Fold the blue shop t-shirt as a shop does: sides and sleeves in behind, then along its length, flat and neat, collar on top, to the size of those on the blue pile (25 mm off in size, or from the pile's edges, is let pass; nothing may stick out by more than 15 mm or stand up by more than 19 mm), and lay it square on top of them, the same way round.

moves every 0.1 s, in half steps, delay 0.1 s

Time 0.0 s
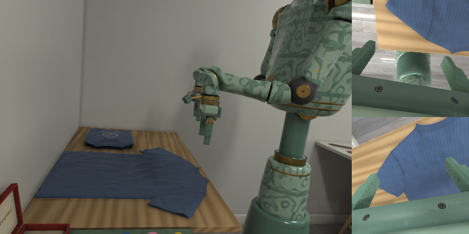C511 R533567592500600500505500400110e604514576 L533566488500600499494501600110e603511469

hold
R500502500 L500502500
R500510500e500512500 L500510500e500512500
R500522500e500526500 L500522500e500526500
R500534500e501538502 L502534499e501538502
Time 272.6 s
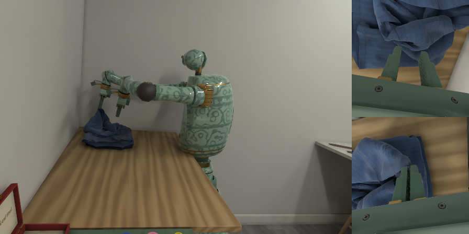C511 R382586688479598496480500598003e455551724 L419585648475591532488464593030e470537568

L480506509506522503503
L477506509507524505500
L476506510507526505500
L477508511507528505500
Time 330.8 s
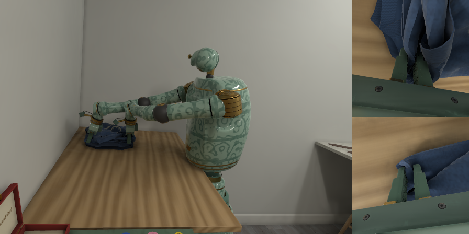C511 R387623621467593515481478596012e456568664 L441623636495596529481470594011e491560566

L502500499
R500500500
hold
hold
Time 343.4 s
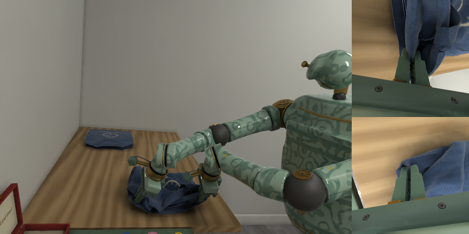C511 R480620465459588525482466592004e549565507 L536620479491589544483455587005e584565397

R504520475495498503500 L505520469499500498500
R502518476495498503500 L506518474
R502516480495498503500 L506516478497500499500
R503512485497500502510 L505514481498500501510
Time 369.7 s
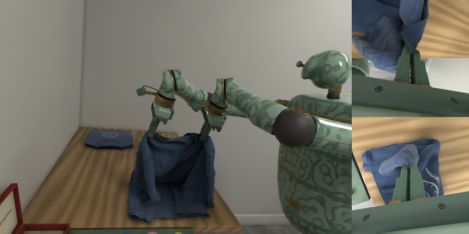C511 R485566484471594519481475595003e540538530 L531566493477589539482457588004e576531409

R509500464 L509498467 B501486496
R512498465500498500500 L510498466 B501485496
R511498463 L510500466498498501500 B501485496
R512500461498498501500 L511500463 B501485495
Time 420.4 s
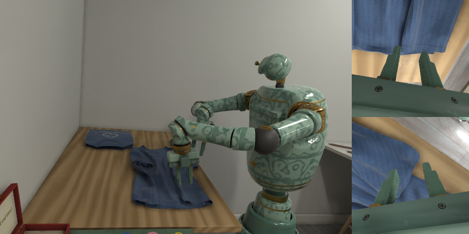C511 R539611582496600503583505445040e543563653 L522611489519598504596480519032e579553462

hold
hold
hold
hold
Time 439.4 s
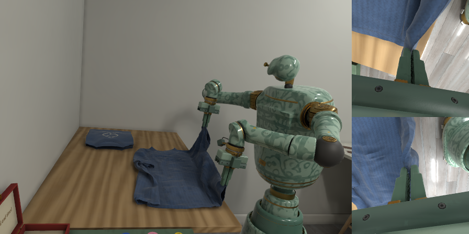C511 R546581613491600498596510527004e558546684 L557610492485599496595515526002e624555452

B525486517
B524486516
B523487514
B520489513
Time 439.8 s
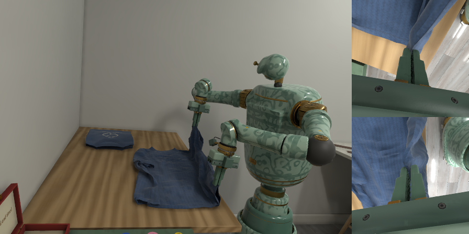C511 R534581610491600497595510531004e541546681 L551610491486599495594515530002e618555453

B517491511
B514492509
B511494507
B507496504
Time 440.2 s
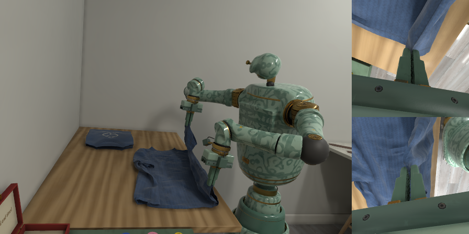C511 R524581608491600497593510534004e529546679 L545610489486599495593515534002e614555454

hold
hold
hold
hold
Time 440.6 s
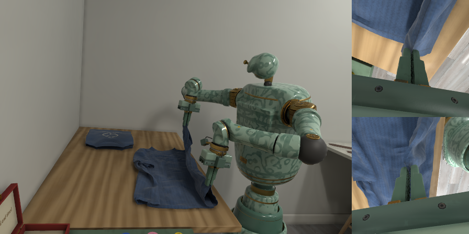C511 R521581607491600497593510535004e527546679 L543610488486599495593515535002e613555454

hold
hold
R489510497501502497500 L497502499502502496500
R473522493502504492500 L491506501502502492500
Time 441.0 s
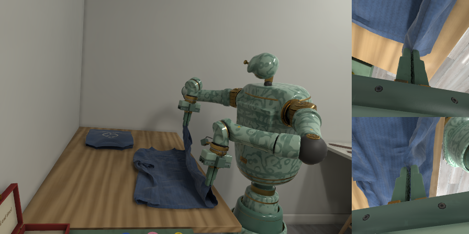C511 R521581607491600497593510535004e527546679 L543610488486599495593515535002e613555454

R462532490503504489500 L486512499502504487500
R456536488504504486500 L486512499503506485500
R452540489504504486500 L486512499504506484500
R449544488505506485500 L485514497506504483500
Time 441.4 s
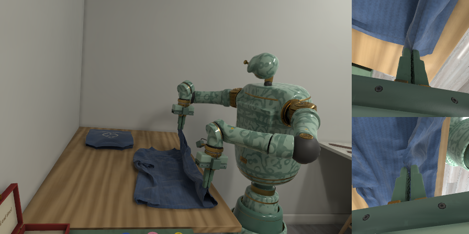C511 R514587605499600499595501533004e525550675 L541612488495600497595506532002e608555456

R446548487504506484500 L485518497505506481500
R445552486504506484500 L485520497505506481500
R445554486504508484500 L486520499505506481500
R448556486504508484500e492536447 L487520501505506481500
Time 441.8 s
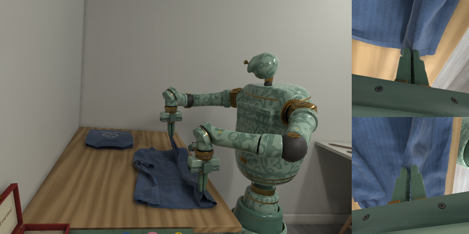C511 R502598602512599503595488528004e523556667 L537616488509600502596491528002e600557461

R452556489504506486500 L488520500503506482500
R456558488504506486500 L490520499504506484500
R462554490504506486500 L490518499504506484500
R466548490503506489500 L492518498504506484500
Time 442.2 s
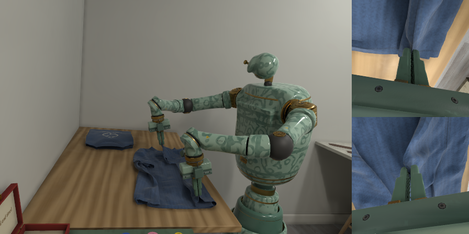C511 R491610600525597505594475523004e521563655 L535620487523597505595477523002e592558466

R470542492504504491500 L493514500504506486500
R478534494502504492500 L496512500501504490500
R488518495 L497506499501502495500
R496506498500500500500
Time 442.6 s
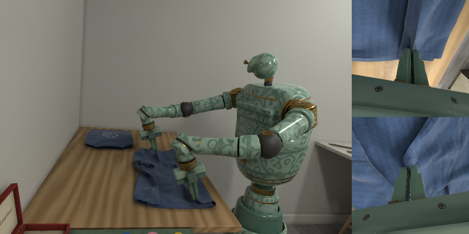C511 R486619598533594507592466519004e521566643 L533624487532594506593467519002e585560472

L503498501
hold
hold
hold
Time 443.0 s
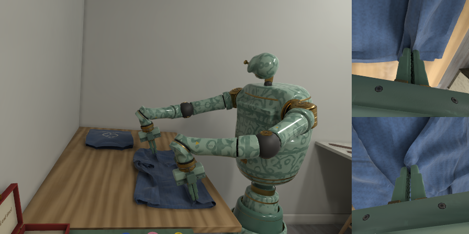C511 R484621597534594507592466519004e521566641 L533624487534594507592466518002e585560473

R495506503501500497500 L496502498500500496500
R490514503501500495500 L491506496501500490500
R486518504502500492500 L484510496503500485500
R484520505501500490500 L483510494503500485500
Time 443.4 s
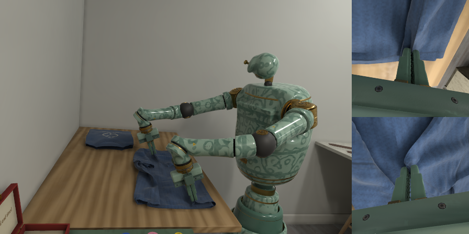C511 R483623598537593507591463518004e521566638 L531625486538592508590461518002e582560476

R483520503501500490500 L485508495502500487500
R489516504501500495500 L491506496501500490500
R497508502501500497500
R499502503 L498500501499500498500
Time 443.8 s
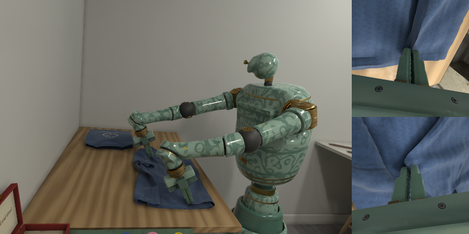C511 R480627599543590508588457518004e522563624 L529627485547588510586452517002e573561488

hold
R500498500501500502500 L500498500
hold
hold
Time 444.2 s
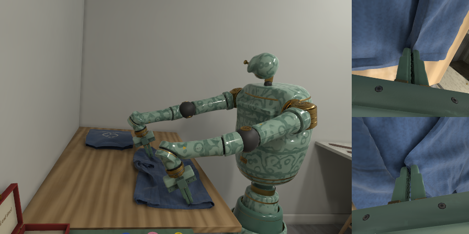C511 R480627599543590508588457518004e522562622 L528627485547588509586452518002e572561489

hold
R501498502500500500509 L502500499500500500511
L502498499
L501498502
hold
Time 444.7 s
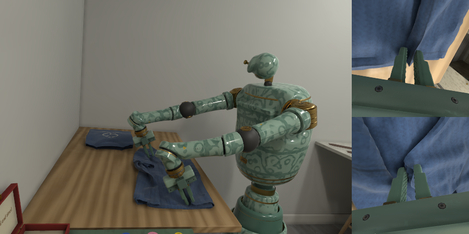C511 R480627599543590508588457518013e522562622 L528627485547588509586452518013e572561489

hold
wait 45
R500496500500500500509 L500496500500500500509
R499492498 L499492498
R495484499e503476466 L495484499
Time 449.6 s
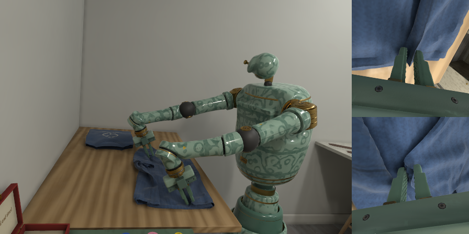C511 R480627599543590508588457518013e522562622 L528627485547588509586452518018e572561489

R490470499 L487472498
R491464496500500504500e492498518 L487466498499500503500
R491468496499500510500e489528569 L490470499499500510500
R492466498498500517500 L493470500497502515500
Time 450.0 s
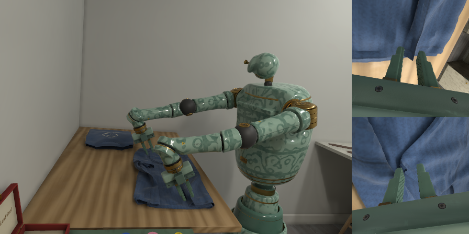C511 R478622598542590508589457518022e522559620 L526622485546588509586453518022e571558491

R496458493496500521500 L494464497496500521500
R498454492495500524500 L494458497495500524500
R496452493494500526500 L493456500497500523500
R496456493495500524500 L491460501498500520500
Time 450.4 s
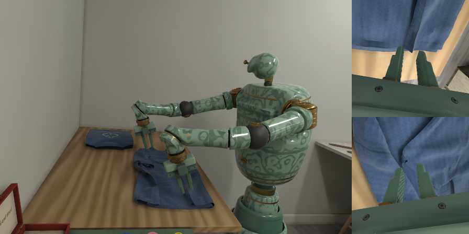C511 R476613597527596506594472518022e520563636 L524614484533594506592466518022e578555479

R496460493495500519500 L492466498497500518500
R499472494496500514500 L495476499498500513500
R501486497 L497488499500500507500
R500496500
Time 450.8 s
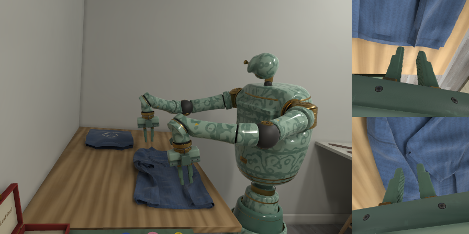C511 R476605595512599503597487519022e520563644 L522607484521598504596479519022e583551472

hold
L503500501
hold
hold
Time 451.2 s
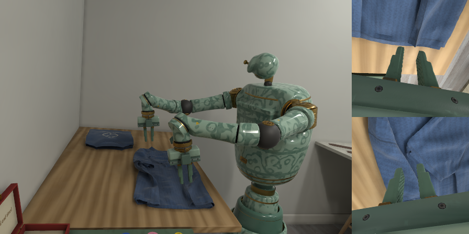C511 R475605595512599503597488519022e520563644 L522607484519598504596480519022e583551472

R503500494502494499506 L502500499500498500508
R506500487504486500500
R507500484506484499500 L502500499499498503500
R508500486505482497500 L502500499
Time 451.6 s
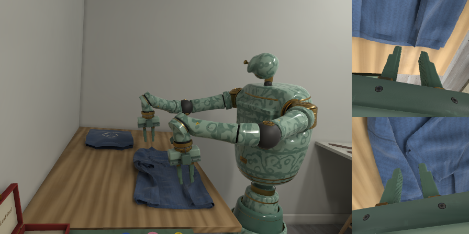C511 R476605594512599505596487524028e520562643 L522607484519598504596480520030e583551472

R509500483505480497500
R510498481508478498500 L503500501499498503500
R510500478507478496500 L503500498
R512500477507476496500e497486471 L503500498499498503500
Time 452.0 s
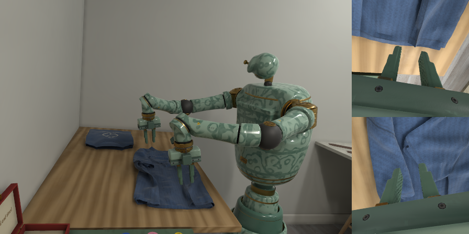C511 R478605590513598511592484537028e519561637 L522607484518598504596482521030e584552471

R510500478508474498500e499484470 L503500498499498503500
R512500477508474498500e500484468 L503500498499496503500
R513500474509474495500e502484464 L503500498499496503500
R513500474509472495500e503488461 L502500499500498504500
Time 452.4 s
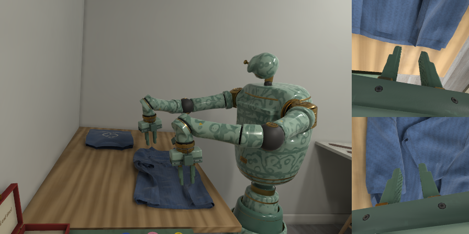C511 R480605585513597520583479552028e519558630 L523608483516599503596484523030e586552470

R512500472509470495500e505490460 L502500499500498504500
R512498472510470497500e505486460 L503500498498498504500
R513500471510470497500e509490460 L503500498498496504500
R513500471509470495500e511490459 L503500498
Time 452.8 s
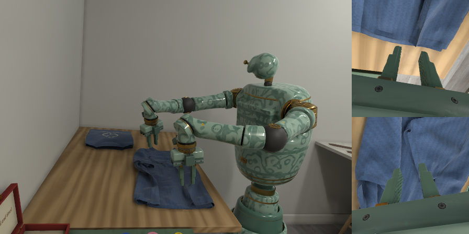C511 R483606579511595529569471567028e520556621 L523608483513599503596487525030e587553468

R513500471509470495500e513490458 L503500498499498503500
R513500471510470497500e514494460 L503502498499498503500
R513500471510468497500 L504500500500496504500
R513502471509468495500 L504500500500496504500
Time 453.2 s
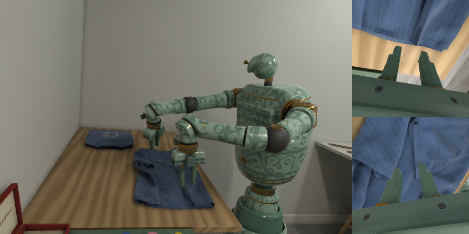C511 R485606573506592538551464578028e523554612 L524608482511599502596489527030e589553467

R513500471509468495500 L503500498498496504500
R513500471510470497500 L502502499498498504500
R513500471510470497500 L503502498499498503500
R513500471510470497500 L503500498499498503500
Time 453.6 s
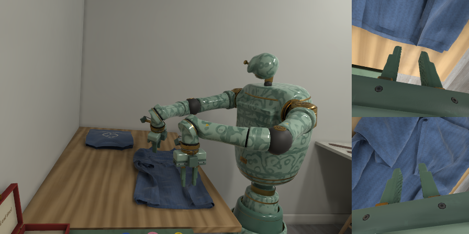C511 R488606567500589545530457585028e527554603 L524609482507600502595492529030e591553466

R513500474510470497500 L502500499499496503500
R513502474509472495500 L502500499500496504500
R513502474509472495500 L503500498
R513500474507472496500 L503500498499498503500
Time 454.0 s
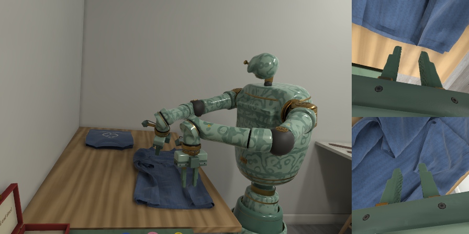C511 R491607561492586551509450586028e532555595 L525609482505600502595495532030e592554465

R512500477508474498500 L502500499498498504500
R510500478508476498500 L503500501498498504500
R509500479507478496500 L504500500499498503500
R509500479507478496500 L503500498499498503500
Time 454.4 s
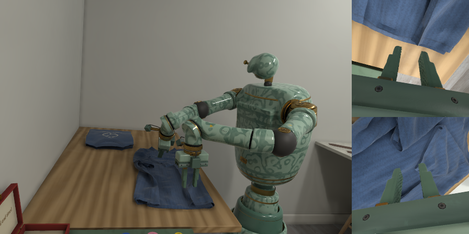C511 R493607556484583554491445583028e537555589 L525610481503600501594497533030e594554464

R510500481506480499500 L502500499499498503500
R509500483506482499500
R507500484503482498500 L502500499501498502500
R506500487503486498500
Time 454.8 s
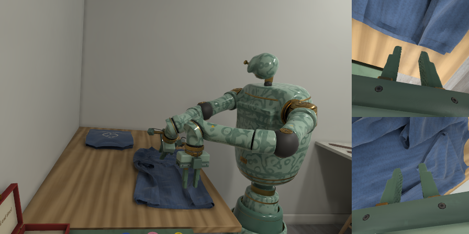C511 R495607551477580555478441577028e542555585 L525610481501600500594499534030e595554463

R503500494503492498500
L501498502498500501500
hold
R501498502
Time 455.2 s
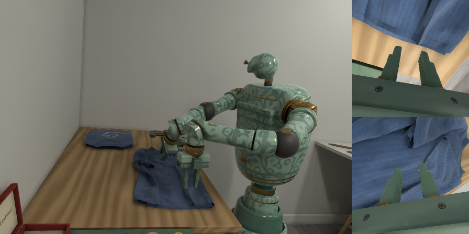C511 R496607549474579555472439574028e544555583 L526610481500600500594500535030e595555463

hold
hold
hold
B502501498
B505503495
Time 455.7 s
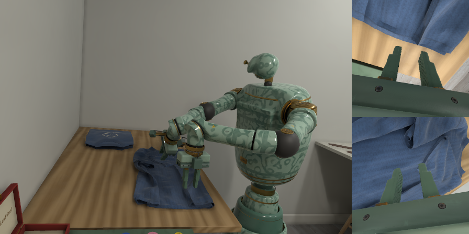C511 R496607550474580555472440574028e543555583 L526610481500600500594500535030e595555463

B510505491
B513507487
B516509484
B518511482
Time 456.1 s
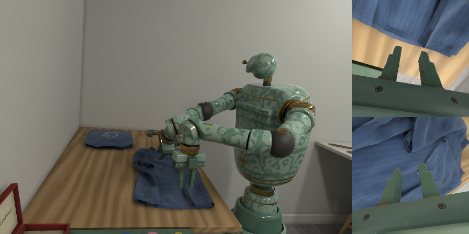C511 R492607550476580556474440575028e540555582 L520610480500600500595500533030e589555460

B520511480
B521511479
B521512480
B521512480
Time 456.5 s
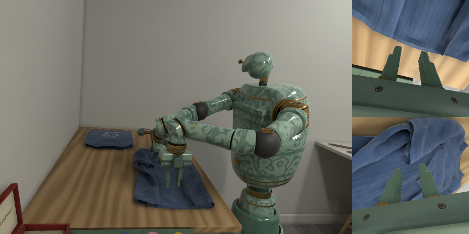C511 R483607551479580557478440577028e534555580 L508610480500600500596500527030e576555456

B519510481
B517509484
B514508487
B510506490
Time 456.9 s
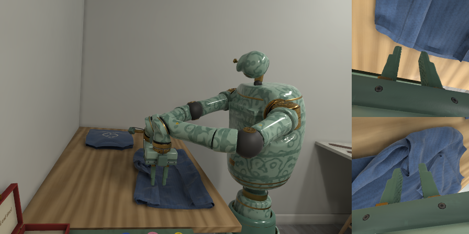C511 R475607552482580558482440578028e527555579 L495610480500600500598500522030e562555452

B506503493
hold
hold
hold
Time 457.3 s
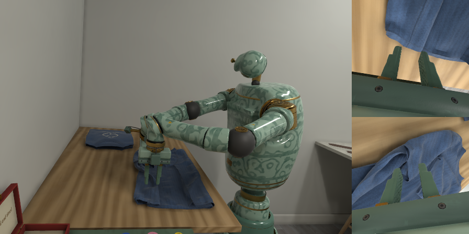C511 R472607553484580558484440578028e525555579 L491610480500600500598500519030e557555451

hold
hold
hold
hold
hold
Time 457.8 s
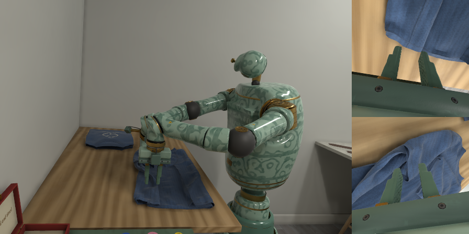C511 R472607553484580558484440578028e525555579 L491610480500600500598500520030e557555451

R500508504 L500512500
R500516507 L501526502
R499522510 L501534502
R500524512 L503538501
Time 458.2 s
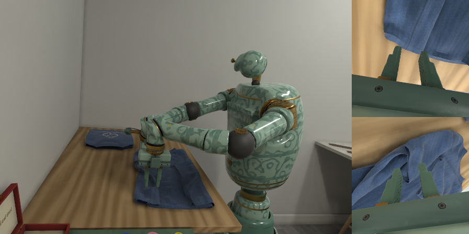C511 R472610554484580558484439578028e525556579 L491614481500600500598500519030e557556452

R500524512 L502536499
R501520509 L502530499
R500510504 L501516502
hold
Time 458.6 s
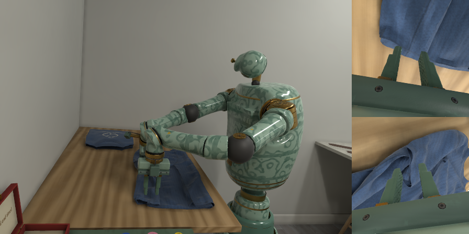C511 R472615556484580558484440578028e524559581 L491621480500600500598500520030e557560453

hold
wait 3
R501502502501500502497 L500500500500500500497
R502506503
R503508505 L501502502
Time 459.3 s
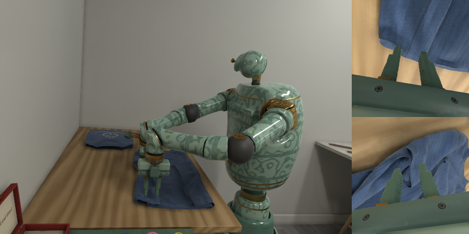C511 R472615556483579558484439578027e524559582 L491621480500600500598500520027e557560453

R502508508 L501502502
R502510508 L502504503
R503510505 L501504502
R503508505 L501502502
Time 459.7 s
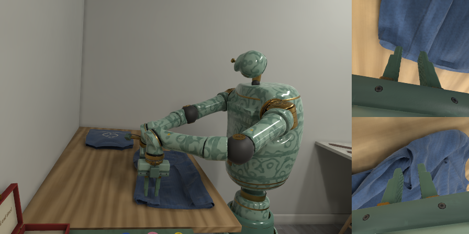C511 R472616557483579559485439578025e523561584 L491622481500600500598500519027e557561453

R501508506 L501502502
R501510506 L501504502
R501510506 L500504500
R501508506 L500504500
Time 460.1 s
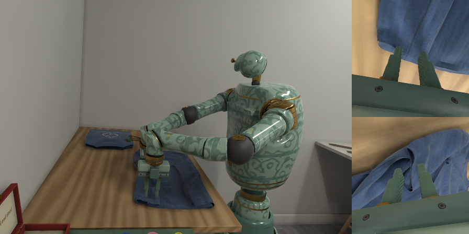C511 R472619559483579559485439578025e522563585 L491623481500600500598500519027e557561453

R502508508 L501504502
R502508508 L503504501
R501508506 L502504499
R501508506 L502504499
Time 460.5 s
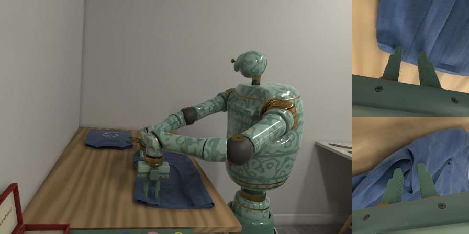C511 R472621560483579559485439578025e522564587 L491624481500600500598500519027e557562454

R501508506 L500506500
R501508509 L501506502
R501506509 L501506502
R502506511 L501508502
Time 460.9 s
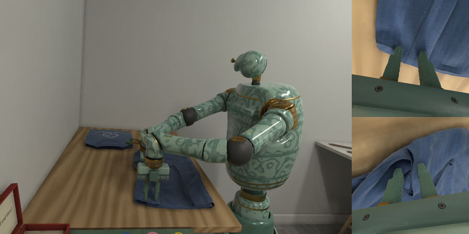C511 R472623561483579559484439578025e521566589 L491626481500600500598500519027e557563454

R502506511 L500508500
R500504512 L502506499
R500502512 L502504499
R500500512 L500504500
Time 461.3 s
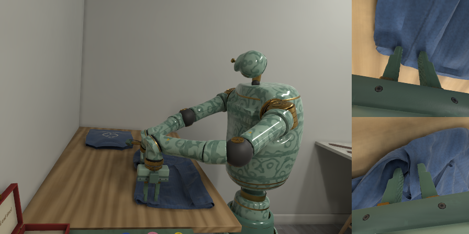C511 R472624563483579559484439578025e520567591 L491627481500600500598500520027e557564454

R500500512 L501504502
R498500513 L501504502
R499500510 L503504501
hold
